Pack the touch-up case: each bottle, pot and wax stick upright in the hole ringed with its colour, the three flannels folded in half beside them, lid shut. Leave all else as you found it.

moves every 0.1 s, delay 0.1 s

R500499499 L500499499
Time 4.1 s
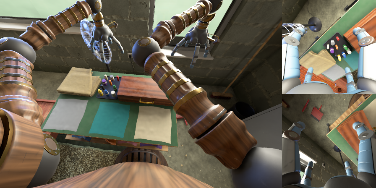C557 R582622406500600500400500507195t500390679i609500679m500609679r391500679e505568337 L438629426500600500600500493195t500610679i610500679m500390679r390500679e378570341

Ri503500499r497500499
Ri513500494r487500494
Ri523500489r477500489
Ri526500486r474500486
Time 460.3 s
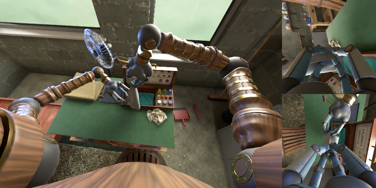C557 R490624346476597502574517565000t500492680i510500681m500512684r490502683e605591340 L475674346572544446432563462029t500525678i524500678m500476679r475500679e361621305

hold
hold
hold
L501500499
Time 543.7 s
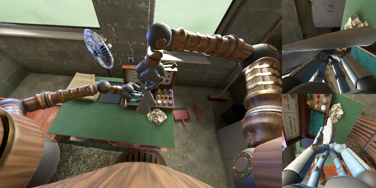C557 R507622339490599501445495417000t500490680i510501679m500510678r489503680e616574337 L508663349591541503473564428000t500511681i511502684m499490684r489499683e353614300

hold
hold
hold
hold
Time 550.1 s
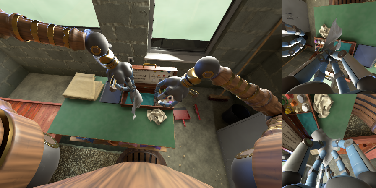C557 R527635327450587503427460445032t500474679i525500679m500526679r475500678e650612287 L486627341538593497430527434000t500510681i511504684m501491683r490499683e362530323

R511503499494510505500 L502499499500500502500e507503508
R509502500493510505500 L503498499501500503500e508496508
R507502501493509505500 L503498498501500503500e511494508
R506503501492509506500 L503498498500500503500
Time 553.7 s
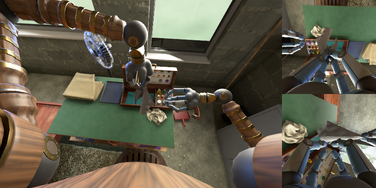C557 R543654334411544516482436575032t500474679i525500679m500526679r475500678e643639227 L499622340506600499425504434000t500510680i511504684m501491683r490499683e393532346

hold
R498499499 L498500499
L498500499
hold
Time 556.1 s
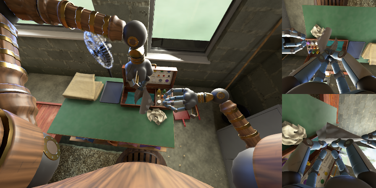C557 R540656334410542511479436574032t500474679i525500679m500526679r475500678e642640231 L499622340506600499425504434000t500510680i511504684m501491683r490499683e392532346

R484506499500493502500
R484506499501493503500
R483506498501493503500
R482506497
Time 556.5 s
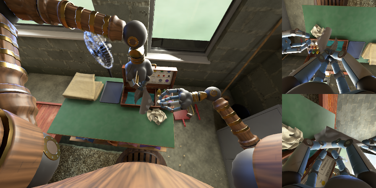C557 R534658334408539502474435571032t500474679i525500679m500526679r475500678e639643237 L499622340506600499425504434000t500510680i511504684m501491683r490499683e392532346

R483506498
R484505497
R484505497
R485505498
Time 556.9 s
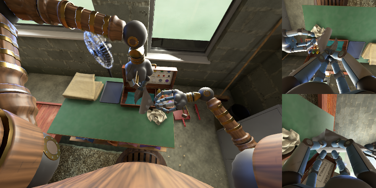C557 R526661333407537499473434570032t500474679i525500679m500526679r475500678e637646240 L499622340506600499425504434000t500510680i511504684m501491683r490499683e392532346

R486503498
R488503498
R490503498
R494501498
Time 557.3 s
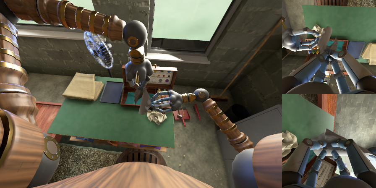C557 R521663332407537499473434570032t500474679i525500679m500526679r475500678e635648242 L499622340506600499425504434000t500510680i511504684m501491683r490499683e393532346

hold
hold
hold
hold
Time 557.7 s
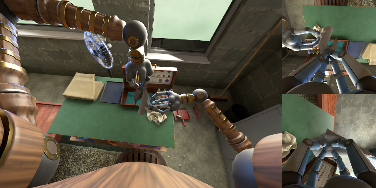C557 R519663332407537499473434570032t500474679i525500679m500526679r475500678e634648242 L499622340506600499425504434000t500510680i511504684m501491683r490499683e393532346

hold
hold
hold
hold
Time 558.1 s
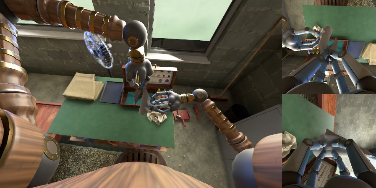C557 R519663332407537499473434570032t500474679i525500679m500526679r475500678e634648242 L499622340506600499425504434000t500510680i511504684m501491683r490499683e393532346

hold
R500499500500496500500i501500500m500501500r499500500
R503499501500492500500t500498500i502500500m500502500r498500500
R504499502500490500500
R505498502500489499500t500497500i503500500m500502500r497500500
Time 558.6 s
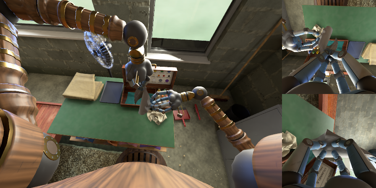C557 R521663333408537492467434568034t500473679i526500678m500527679r474500678e635648246 L499622340506600499425504434000t500510680i511504684m501491683r490499683e393532346

R505497502500488499500
R505497502500488500500t500498500i503500500m500502500r497500500
R505498502500488500500
R505498502500489500500t500499500m500502500e502489529
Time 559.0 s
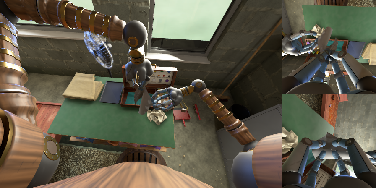C557 R524662333411538475455434561039t500470679i529500678m500529679r471500678e636645258 L499622340506600499425504434000t500510680i511504684m501491683r490499683e393532346

R504498501500490500500t500499500
R503498501500492500500
R501498500500496500500i501500500
R499499499
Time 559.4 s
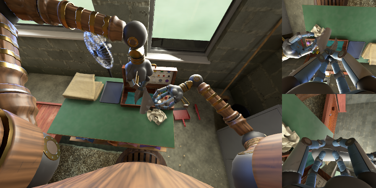C557 R526662334415538463447434554041t500469679i530500679m500530679r470500678e636641269 L499622340506600499425504434000t500510680i511504684m501491683r490499683e393532346

hold
hold
hold
hold
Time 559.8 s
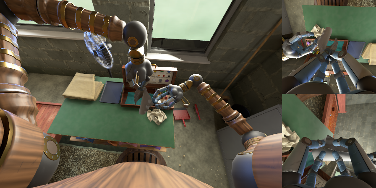C557 R526662334415538463447434554041t500469679i531500679m500530679r470500678e636641269 L499622340506600499425504434000t500510680i511504684m501491683r490499683e393532346

hold
hold
hold
hold
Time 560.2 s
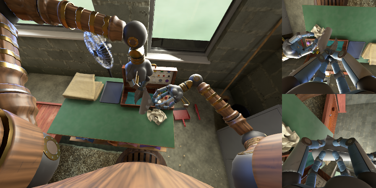C557 R526662334415538463447434554041t500469679i531500679m500530679r470500678e636641269 L499622340506600499425504434000t500510680i511504684m501491683r490499683e392532346

hold
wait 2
R498499501
R497499504
R496499504
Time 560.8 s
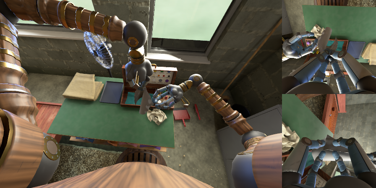C557 R526662334415538463447434554041t500469679i531500679m500530679r470500678e636641270 L499622340506600499425504434000t500510680i511504684m501491683r490499683e392532346

R495500503
R494500501
R494500499r499500500
R493501498i499500500r500500501
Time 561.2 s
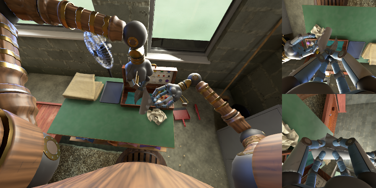C557 R524662336415538463447434554041t500469679i531500679m500530679r470500678e635641272 L499622340506600499425504434000t500510680i511504684m501491683r490499683e393532346

R492502497
R491503496
R492503496
R493503495
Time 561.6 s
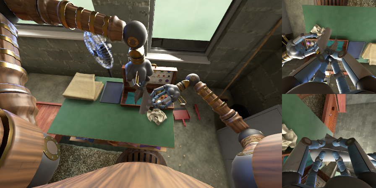C557 R521663335415537463447434554041t500469679i530500679m500530679r470500679e634642272 L499622340506600499425504434000t500510680i511504684m501491683r490499683e393532346

R494502495
hold
hold
hold
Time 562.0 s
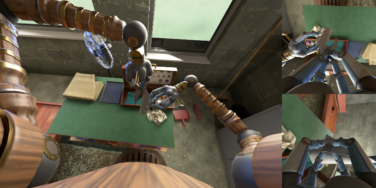C557 R519664334415538463447434554041t500469679i530500679m500530679r470500679e633643271 L499622340506600499425504434000t500510680i511504684m501491683r490499683e393532346

hold
hold
hold
hold
hold
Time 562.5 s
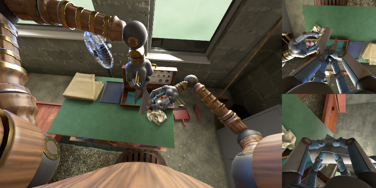C557 R519664334415538463447434554041t500469679i530500679m500530679r470500679e633643271 L499622340506600499425504434000t500510680i511504684m501491683r490499683e393532346

hold
hold
hold
hold
Rt500504500i496500500m500496500r505500499
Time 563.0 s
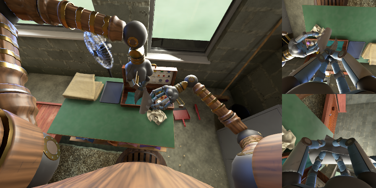C557 R519664334415538463447434554041t500469679i530500679m500530679r470500679e633643271 L499622340506600499425504434000t500510680i511504684m501491683r490499683e393532346

Rt500505500m500495500r506500499
Rt500505500i496500500r506500500
Rt500505500i495500500m500495500r505500500
Rt500505500m500495500r505500500
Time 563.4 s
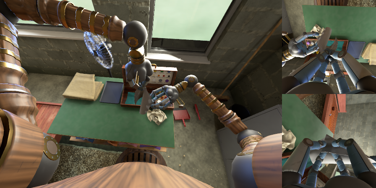C557 R519664334415538463447434554033t500474679i527500679m500526679r475500679e633643271 L499622340506600499425504434000t500510680i511504684m501491683r490499683e393532346

Rt500505500i495500500m500495500r505500500
Rt500505500i495500500m500495500r505500500
Rt500505500i495500500m500495500r505500500
Rt500505500i495500500m500495500r505500500
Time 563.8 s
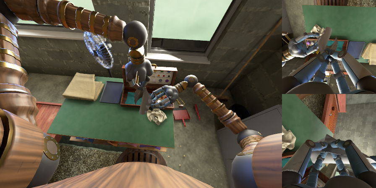C557 R519664334415538463447434554022t500480679i522500679m500521679r480500679e633643271 L499622340506600499425504434000t500510680i511504684m501491683r490499683e393532346

Rt500505500i495500500m500494500r505500500
Rt500505500i495500500m500494500r506500500
Rt500505500i495500500m500494500r506500500
Rt500506499i494500499m500494499r506500499
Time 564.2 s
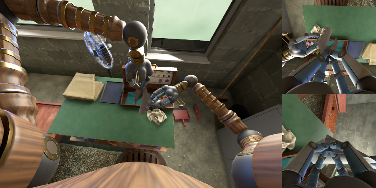C557 R519664334415538463447434554010t500486679i516500679m500515679r485500680e633643271 L499622340506600499425504434000t500510680i511504684m501491683r490499683e393532346

Rt500507499i494500499m500493499r508500498
Rt500508499i493501499m500493499r504499498
Rt500508499i493501499m501491501
Rt500504498i492501499m501495499
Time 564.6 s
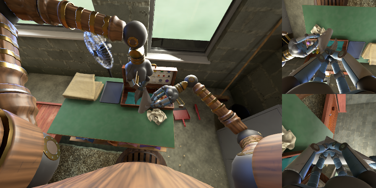C557 R519664334415538463447434554004t500488681i514499681m499512681r486502682e633643271 L499622340506600499425504434000t500510680i511504684m501491683r490499683e393532346

Rt500513493i483501491m501483490r519497491
Rt500522486i470502480m501469478r533497481
Rt500530480i460502469m501459468r543497470
Rr543497469
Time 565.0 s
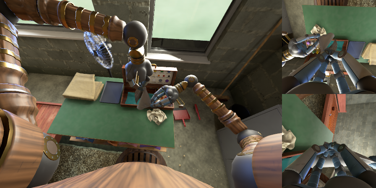C557 R519664334415538463447434554000t500490681i513498682m498510682r486503682e633643271 L499622340506600499425504434000t500510680i511504684m501491683r490499683e393532346

hold
hold
hold
hold
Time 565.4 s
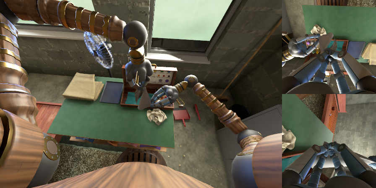C557 R519664334415538463447434554000t500491681i512498681m498510681r486503682e633643271 L499622340506600499425504434000t500510680i511504684m501491683r490499683e393532346

hold
hold
hold
hold
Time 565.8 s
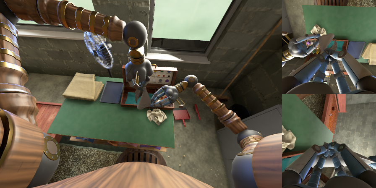C557 R519664334415538463447434554000t500491681i512498681m498510681r486503682e633643271 L499622340506600499425504434000t500510680i511504684m501491683r490499683e393532346

hold
hold
hold
hold
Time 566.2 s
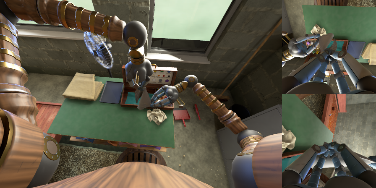C557 R519664334415538463447434554000t500491681i512498681m498510681r486503682e633643271 L499622340506600499425504434000t500510680i511504684m501491683r490499683e393532346

hold
hold
hold
hold
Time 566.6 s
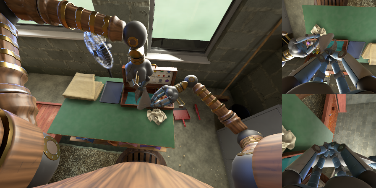C557 R519664334415538463447434554000t500491681i512498681m498510681r486503682e633643271 L499622340506600499425504434000t500510680i511504684m501491683r490499683e393532346

hold
hold
hold
hold
